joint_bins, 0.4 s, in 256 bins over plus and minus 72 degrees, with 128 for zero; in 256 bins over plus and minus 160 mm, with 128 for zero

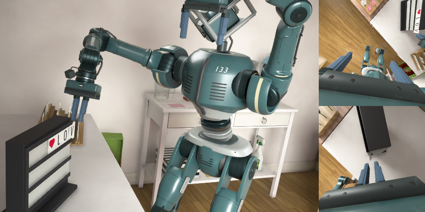R joints 115 53 -113 103 -85 65 -156, 525 -236 237, 32 14 -94, 40 -91 0, 15. L joints 160 13 -132 68 -25 106 -143, 399 121 556, 0 0 -100, 0 -100 0, 110. Torso joints 386. Base. Camera 1288 646 637, -78 -56 -28, -61 79 11

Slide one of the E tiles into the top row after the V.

136 157 122 147 124 144 164 35 128 128 128 128 128 128 128 255 128 128 128 128
